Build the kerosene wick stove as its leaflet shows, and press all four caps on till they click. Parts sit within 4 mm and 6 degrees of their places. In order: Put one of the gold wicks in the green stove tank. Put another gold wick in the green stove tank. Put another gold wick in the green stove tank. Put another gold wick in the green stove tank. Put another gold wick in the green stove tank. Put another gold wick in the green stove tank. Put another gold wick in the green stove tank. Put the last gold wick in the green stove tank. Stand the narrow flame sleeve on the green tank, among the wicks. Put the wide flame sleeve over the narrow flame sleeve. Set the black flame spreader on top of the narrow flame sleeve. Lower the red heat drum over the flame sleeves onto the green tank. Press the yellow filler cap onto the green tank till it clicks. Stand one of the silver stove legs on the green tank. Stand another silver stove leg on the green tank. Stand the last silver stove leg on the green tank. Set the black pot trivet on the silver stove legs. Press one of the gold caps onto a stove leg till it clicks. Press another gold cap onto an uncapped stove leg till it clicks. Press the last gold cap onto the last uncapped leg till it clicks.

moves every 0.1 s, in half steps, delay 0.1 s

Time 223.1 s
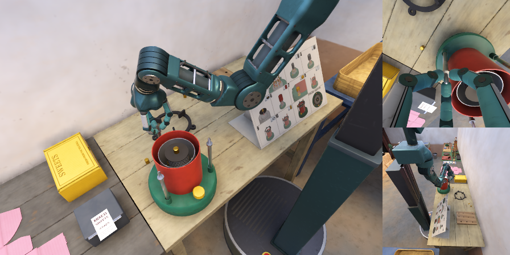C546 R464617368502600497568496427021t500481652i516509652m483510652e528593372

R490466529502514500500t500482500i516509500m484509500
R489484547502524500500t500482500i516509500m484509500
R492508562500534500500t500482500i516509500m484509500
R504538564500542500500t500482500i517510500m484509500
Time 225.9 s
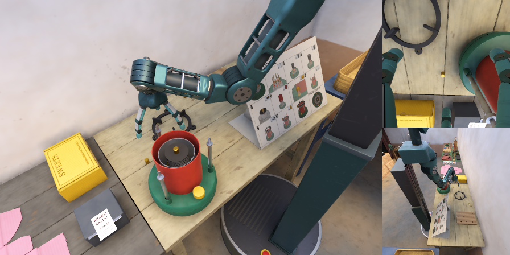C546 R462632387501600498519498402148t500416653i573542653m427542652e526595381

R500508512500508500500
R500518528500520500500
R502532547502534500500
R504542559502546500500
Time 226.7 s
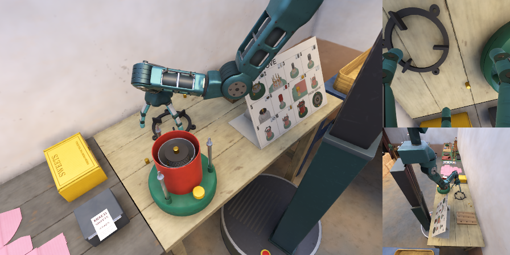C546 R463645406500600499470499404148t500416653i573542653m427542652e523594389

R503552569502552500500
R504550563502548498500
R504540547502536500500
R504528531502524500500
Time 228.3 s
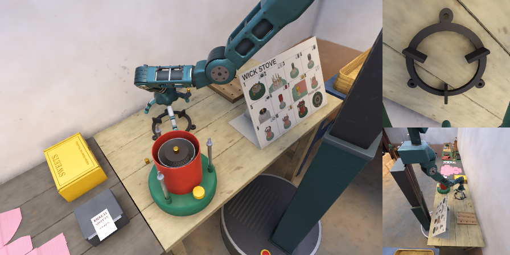C546 R464659423500600500431500427148t500392635i594554638m406554638e516588398

hold
R498506500t500506505i495497502m505497502
R498520502t500505505i495497503
R496530501498500500500t500504504i495497503m504497502
R498532502t500503503i495497504m505497504
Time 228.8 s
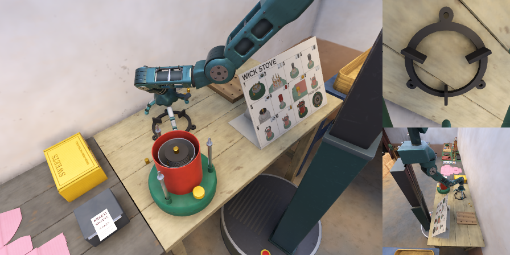C546 R464662423500600500431500427148t500397640i590552640m411551640e514587398

R500530502t500504503m505497504
R500526502t500505504i495497504
R500518500t500505504i495497504m504498504
R500508500t500504503m504498503
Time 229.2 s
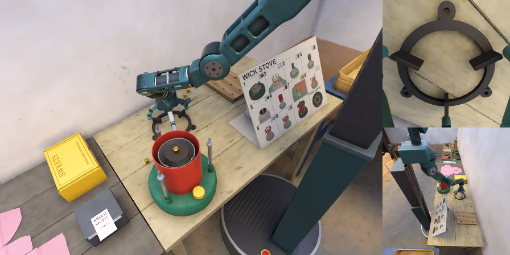C546 R464668423500600499431500427148t500401643i585549644m415549644e511585399

Rt500505503i500500499m504498503
Rt500500499i499499501m502499501
R500502500t500509503i485491507m514492506
Rt500520507i470482511m529483510
Rt500529509i458476511m540477510
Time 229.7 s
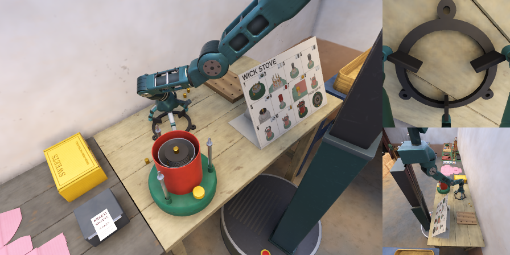C546 R463669423500600499431500427148t500406646i582547645m420546647e510584399

hold
Ri461477510
hold
Rm537479509
hold
R500490500
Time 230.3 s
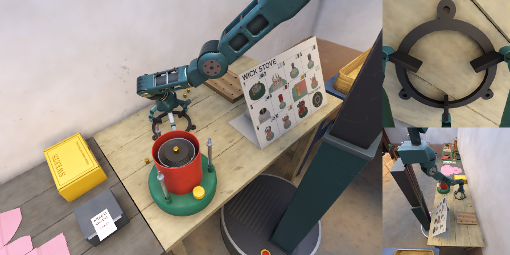C546 R464669423500600500431500427148t500407646i581547645m421546647e510584399

R500470500500498500500
R499444494500486500500
R503422480500468502500
R512412467500454502500
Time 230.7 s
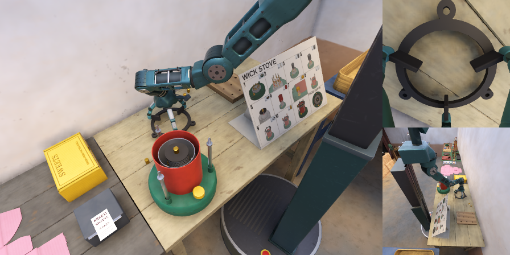C546 R464659421501600499440500420148t500407646i581547646m421546647e517590396

R515414462502442500500
R513418461500438500500
R513420463500438500500
R515416466500438502500
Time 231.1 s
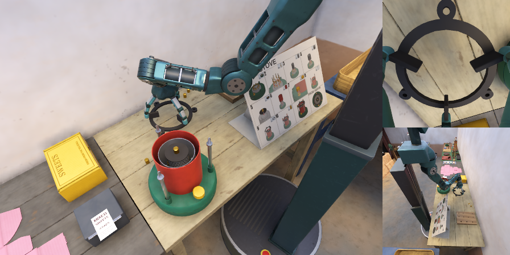C546 R467644414501600500475500403148t500407646i581547646m421546647e526595392

R517412466500440500500
R517410466500442500500
R515410464500442500500i461476510m537479509
R515414464498440500500
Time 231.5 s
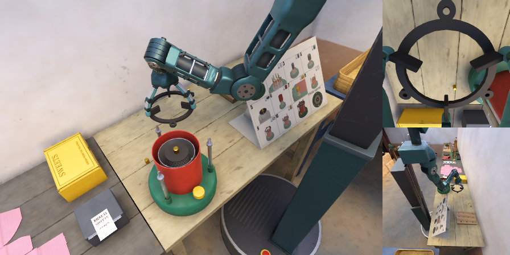C546 R470626407500600500520500402148t500407646i581547646m421546647e532598389

R511420461498436500500i461476510m537479509
R508430459500434500500t501527508i461476510m537479509
R504442452500432500500t501527508i461476510m537479509
R503456444500432500500t501527508i461476510m537479509
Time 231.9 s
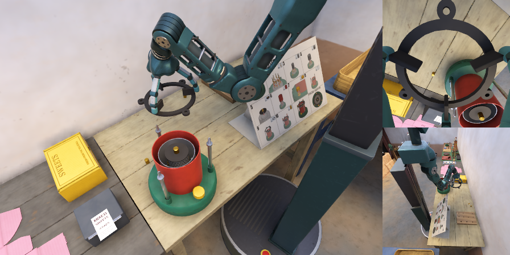C546 R472609396500600500568500427148t500407646i581547646m421546647e531598386

R501466434500434500500t501527508i461476510m537479509
R502472424498436500500t501527508i461476510m537479509
R504478412498440500500t501527508i461475510m537479509
R507486402500446500500t501527508i461475510m537479509
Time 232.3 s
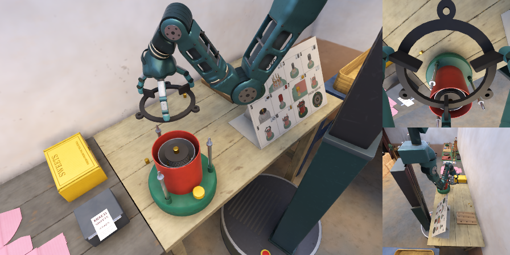C546 R473604380500600500595500468148t500407646i581547646m421546647e530597381

R510490394500452500500t501527508i461475510m537479509
R514498393498456500500t501527508i461475510m537480509
R520508396498460500500t501527508i461475510
R524518412498466500500t501527508i461475510
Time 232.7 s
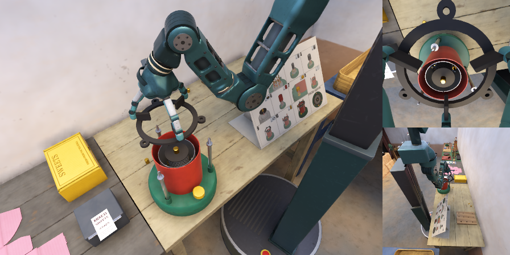C546 R475604357500600501600500502148t500407646i581547646m421546647e532597373

R524522443498476500500t501527508i461475510
R516518472498488500500t501527508i461475510
R507506491t501527508i461475510
Rt501527508i461475510
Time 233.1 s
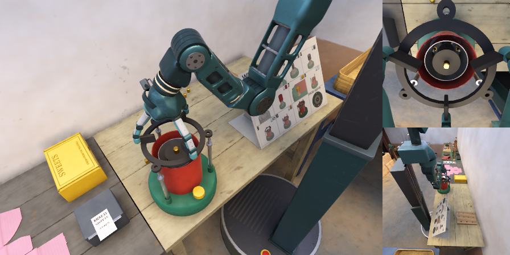C546 R479608349500600500599500514148t500407646i581547646m421546647e536599372

Rt501527508i461475510m536480509
Rt501527508i461475510m536480509
R502500500t501527508i461474510m536480509
R504510501t501527508i461474510m536480509
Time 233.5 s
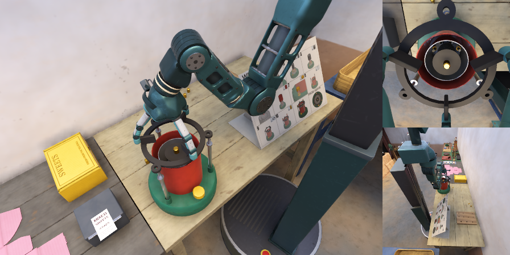C546 R479609349500600500599500513148t500407646i581547646m421546647e537599372

R506518501t501527508i461474510m536480509
R504522501500500502500t501527508i461474510m536480509
R502524502t501527508i461474510m536480509
R500524500t501527508i461474510m536480509
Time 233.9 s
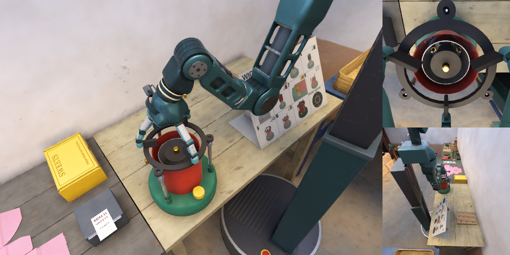C546 R479614349500600500599500513148t500407646i581547646m421546647e541601374

R502516500t501527508i461474510m536480509
R502504500t501527508i461474510m536480509
Rt501527508i461474510m536480509
Rt501527508i461474510m536480509
Rt501527508i461474510m536480509
R500500500t501513505i481487508m518490507
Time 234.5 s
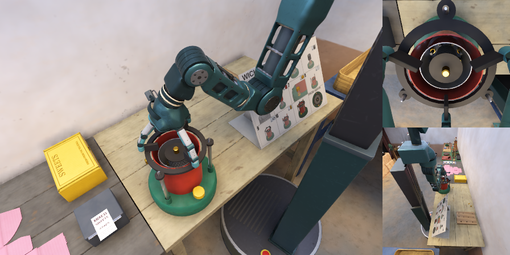C546 R479617349500600500599500513148t500407646i581547646m421546647e542601375

Rt500499500i500500501m500500501
R502500500t500499500i501500500m499500500
Rt500499499i501500499m499500499
Rt500499499i500500499m500500499
Rt500498498i501501498m499501498
R500490502t500492493i507504495m493504495
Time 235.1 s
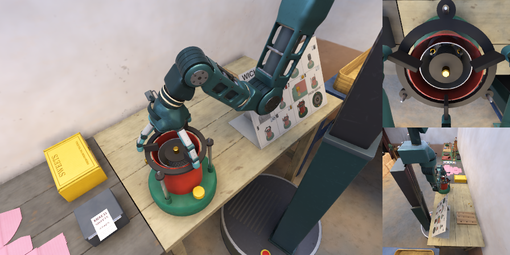C546 R479617349500600500599500513148t500403645i584549644m418548645e542601375

R500472502t500493494i508505495m491505494
R501460506500504502500t500496497i505503497m495503496
R500458518499510504500i501500500m498501499
R498466530499514504500i498499501
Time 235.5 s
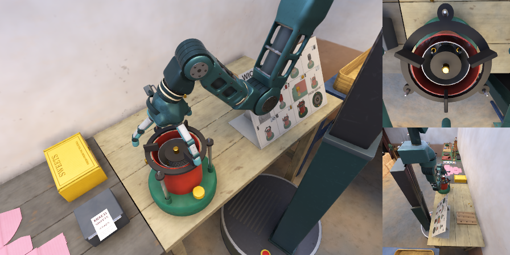C546 R479611350498600499599502511148t500396639i591553639m411551640e539600374

R499476538499516504500
R499488534501514504500
R500496518502508502500
hold
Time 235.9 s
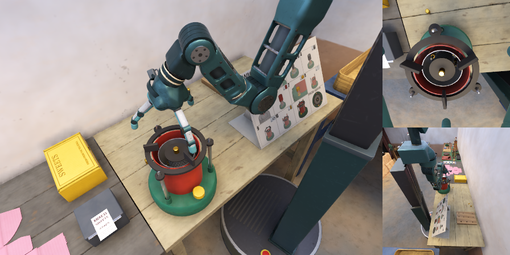C546 R479607357495600500600505501148t500397639i589551640m410552640e538600375

Ri501500500
hold
hold
R500498518500508500500t500502502i498499501m502499501
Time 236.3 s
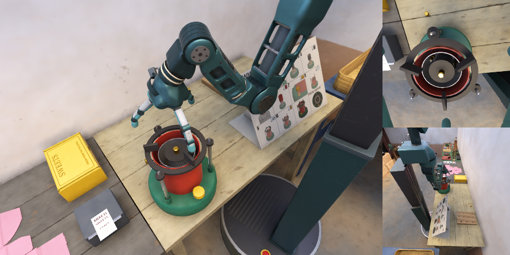C546 R479607357495600500600505500148t500397639i590552640m410552640e538600375

R497496538500516502500t500507506i493496505m507496505
R495496566500528502500t500511509i490494508m510494508
R494496590500536502500t500511508i490494508m511494508
R492498604501540504500t500511507i489494508m510494508
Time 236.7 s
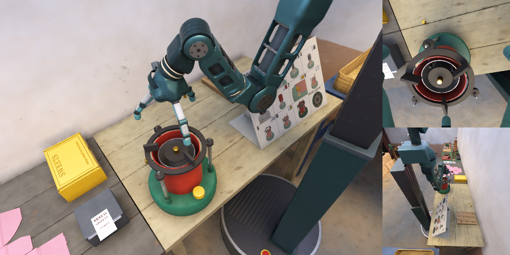C546 R478606367494600501599506485148t500405647i583548646m417548646e538600379

R491502610501540504500t500510504i489494505m510494505
R489508612502540502500t500509503i489493503m510494503
R486510609504540503500t500507501i490494501m510494501
R482516607504542503500t500505500i490494500m510494500
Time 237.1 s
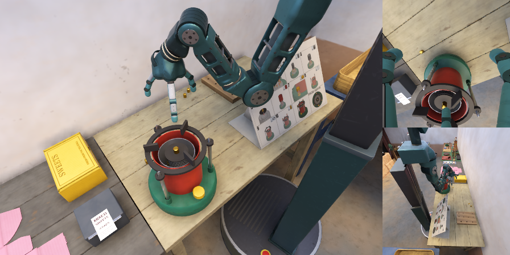C546 R476607391492600503589508456145t500418652i569540652m430540652e539601386

R478522602504544503500t500504500i489494500m511494500
R476530592504548503500t500506500i489494500m511494500
R473536583504552503500t500510500i489494500m511494500
R470542575504556503500t500510500i489494500m511494500
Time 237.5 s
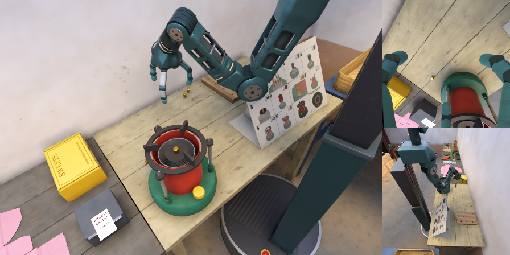C546 R471612412493600507569510428120t500425653i556532652m444533652e536600391

R471546567504558503500t500509500i489494500m511494500
R473548563506560503500t500508500i489494500m511494500
R476550561506560501500t500509500i489494500m511494500
R483552566504560501500t500510500i490494500m510494500
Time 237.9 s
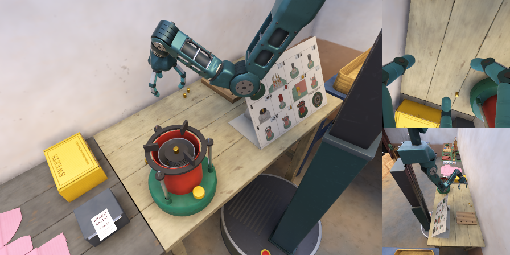C546 R465623427496599512532512406091t500438653i543525652m457525652e530597394

R491552571504556501500t500510500i490494500m510494500
R500552579504552501500t500510500i490494500m510494500
R509550584504548501500t500511500i490494500m510494500
R520554591504542501500t500512500i490494500m510494500
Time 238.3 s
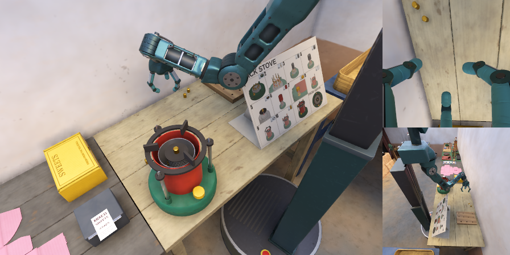C546 R464634443502599514491515401064t500450653i531518652m469518652e523593401

R532558597506534501500t500512500i496498500m504498500
R541560598506522501500t500512500i496498500m504498500
R546562597504512499500t500513500
R550564591504504499500t500503499i495497499m505497499
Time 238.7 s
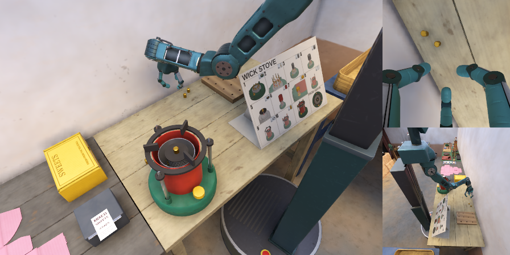C546 R472647465505598517470518406043t500466653i524514652m476514652e523590411

R551560583504498499500t500510496i485491494m515491494
R542548562504494501500t500504500i501500500m500500501
R527532542504494501500t500510497i492495496m508495496
R513516520t500499502i508504503m493504503
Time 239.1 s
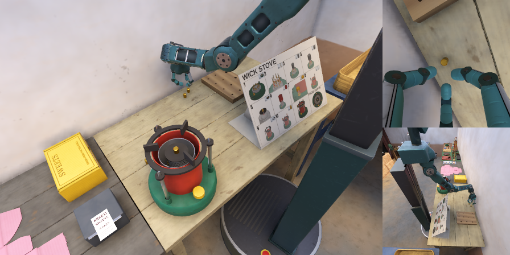C546 R481658480506598518470519407024t500474651i515509650m484509650e525589416

hold
R500500498
hold
R500502500
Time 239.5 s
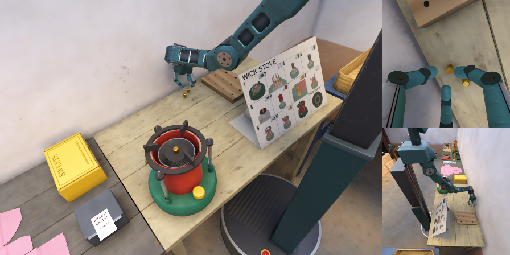C546 R482660482506598520471521406034t500474652i522512652m479512652e526589417

R498512500
R498524500
R500532498
R500532500
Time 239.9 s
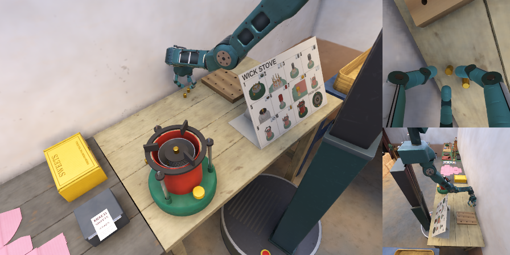C546 R482663482506598520472521406035t500474653i522513652m478513653e524588418

R498528500
R500522500
R500512500
hold
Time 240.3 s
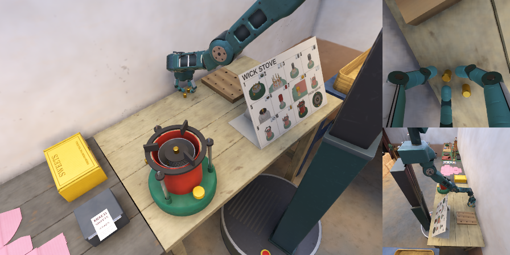C546 R482669482506598520472521406035t500474653i523513652m478513653e521585420

R500500500
hold
Rt500509501i494496501m507496501
Rt500508501i494497501m506497501
Rt500510500i494497501m506497501
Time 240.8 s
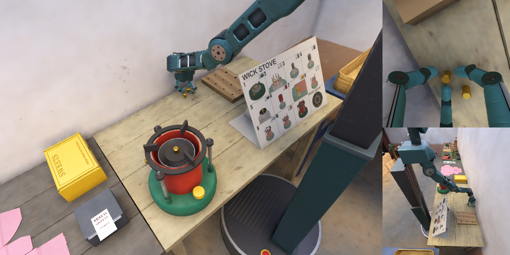C546 R482669482506598520472521406029t500478653i520512653m480511654e521585420

Rt500508499i493496500m508495499
Ri493496499
hold
Rt500503499i494497498m505497498
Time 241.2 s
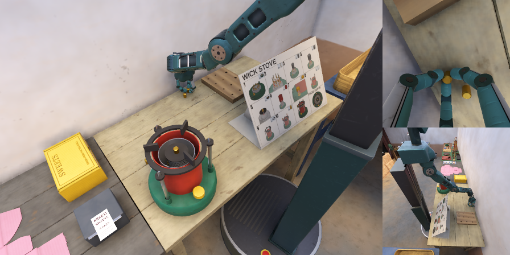C546 R482669482506598520472521406013t500486653i514508654m487508654e521585420

Rt500504498i491495496m507496496
Rt500506498i489494495m509495495
Rt500507497i488493493m510494494
Rt500508497i488493493m511494494
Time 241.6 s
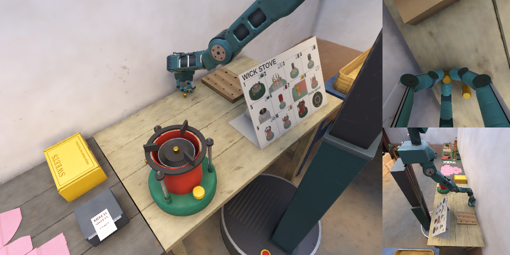C546 R482669482506598520472521406011t500487653i513507654m488507653e521585420

Rm512493493
R500500500
R500498500t500508496i489494494m511494494
R498484498t500525485i469482476m530483477
